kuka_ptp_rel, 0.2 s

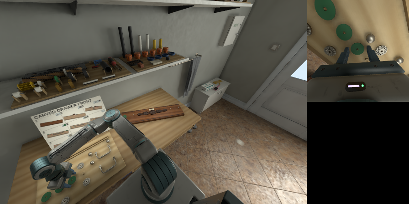R joints 5 92 85 104 -93 86 45, 417 357 30, -1 -1 -100, 82 -57 0, 53. Torso joints 591. Base. Camera -14 94 769, 55 -50 -67, -67 -74 0

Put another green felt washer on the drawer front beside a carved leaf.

PTP_REL {A1 0.07, A2 -0.04, A3 0.00, A4 0.08, A5 0.06, A6 -0.04, A7 -0.01}
GRIP(27.9)
